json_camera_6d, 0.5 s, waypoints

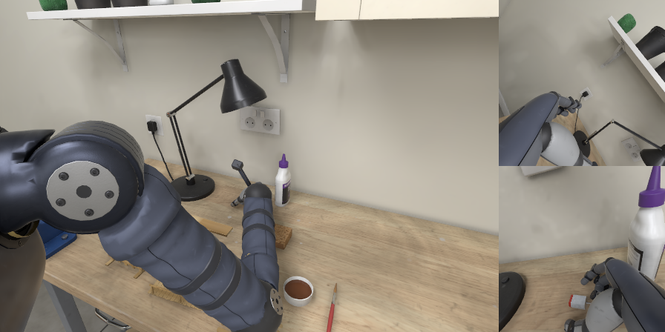R -23 107 969, -55 39 74, 66 -35 67, 39, tips 15 10 124, 16 84 125, 6 44 72, -10 41 63, -22 40 57. L -572 -98 604, 89 -12 43, 45 24 -86, 96, tips 15 12 123, 21 -106 124, 4 -106 125, -13 -107 122, -28 -104 102. Camera 546, -2 -90 -45
{"right": {"position": [-0.023, 0.107, 0.969], "rotation": [-0.519, -0.852, 0.070, 0.659, -0.346, 0.668], "gripper": 0.039, "thumb": [0.015, 0.010, 0.124], "index": [0.016, 0.084, 0.125], "middle": [0.006, 0.044, 0.072], "ring": [-0.010, 0.041, 0.063], "little": [-0.022, 0.040, 0.057]}, "left": {"position": [-0.572, -0.098, 0.604], "rotation": [-0.004, -0.964, -0.266, 0.450, 0.236, -0.861], "gripper": 0.096, "thumb": [0.015, 0.012, 0.123], "index": [0.021, -0.106, 0.124], "middle": [0.004, -0.106, 0.125], "ring": [-0.013, -0.107, 0.122], "little": [-0.028, -0.104, 0.102]}}

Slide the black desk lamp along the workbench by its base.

{"right": {"position": [-0.023, 0.057, 0.940], "rotation": [-0.535, -0.842, 0.068, 0.640, -0.351, 0.684], "gripper": 0.072, "thumb": [0.015, -0.013, 0.123], "index": [0.015, 0.106, 0.124], "middle": [0.006, 0.044, 0.074], "ring": [-0.010, 0.041, 0.065], "little": [-0.021, 0.040, 0.059]}, "left": {"position": [-0.573, -0.098, 0.604], "rotation": [-0.004, -0.964, -0.266, 0.451, 0.236, -0.861], "gripper": 0.096, "thumb": [0.015, 0.012, 0.123], "index": [0.021, -0.106, 0.124], "middle": [0.004, -0.106, 0.125], "ring": [-0.013, -0.107, 0.122], "little": [-0.028, -0.104, 0.102]}}
